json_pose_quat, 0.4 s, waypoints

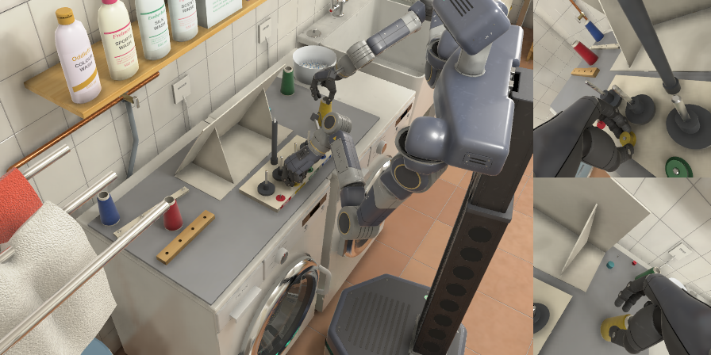R 448 -282 161, 0 1 -100, 94 -35 0, 29, tips 14 25 124, 24 69 125, 6 69 125, -10 40 66, -21 39 60. L 437 8 42, 0 0 -100, -77 -64 0, 15, tips 15 -32 124, 24 -62 125, 6 -61 125, -10 -43 56, -22 -42 51. Base. Camera 68 1162 1229, 27 -66 -70, -93 -38 0
{"right": {"position": [0.448, -0.282, 0.161], "rotation": [0.003, -0.822, -0.569, -0.001], "gripper": 0.029, "thumb": [0.014, 0.025, 0.124], "index": [0.024, 0.069, 0.125], "middle": [0.006, 0.069, 0.125], "ring": [-0.010, 0.040, 0.066], "little": [-0.021, 0.039, 0.060]}, "left": {"position": [0.437, 0.008, 0.042], "rotation": [0.001, -0.905, 0.426, -0.001], "gripper": 0.015, "thumb": [0.015, -0.032, 0.124], "index": [0.024, -0.062, 0.125], "middle": [0.006, -0.061, 0.125], "ring": [-0.010, -0.043, 0.056], "little": [-0.022, -0.042, 0.051]}, "base": [0.000, 0.000, 0.000]}

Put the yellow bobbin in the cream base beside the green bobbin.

{"right": {"thumb": [0.015, 0.025, 0.124], "index": [0.023, 0.069, 0.125]}, "left": {"position": [0.437, 0.008, 0.061], "rotation": [0.001, -0.905, 0.426, 0.000], "gripper": 0.023, "thumb": [0.015, -0.028, 0.124], "index": [0.024, -0.066, 0.125], "middle": [0.006, -0.065, 0.125], "ring": [-0.010, -0.042, 0.057], "little": [-0.021, -0.041, 0.052]}}
